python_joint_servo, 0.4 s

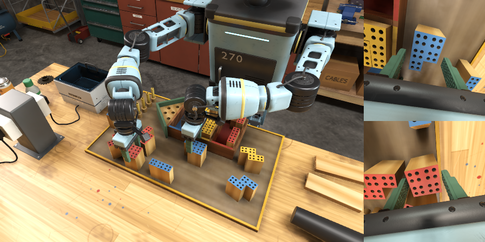R joints 105 24 -103 54 -82 80 -65, 622 -235 91, 0 0 -100, 100 8 0, 64. L joints 103 2 -94 70 91 -85 -21, 499 -44 112, -1 -1 -100, 100 1 -1, 69. Torso joints 489. Base. Camera 1028 187 800, -63 -33 -71, -45 89 -2
right.servo_j([1.834, 0.415, -1.803, 0.947, -1.425, 1.394, -1.133])
right.gripper.move(0.064)
left.servo_j([1.805, 0.031, -1.648, 1.230, 1.591, -1.487, -0.366])
left.gripper.move(0.069)
torso.move(0.489)
base.move(0.000, 0.000, 0.000)

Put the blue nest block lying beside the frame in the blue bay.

right.servo_j([1.837, 0.417, -1.803, 0.951, -1.425, 1.394, -1.131])
left.servo_j([1.779, 0.024, -1.687, 1.218, 1.579, -1.441, -0.369])
left.gripper.move(0.064)
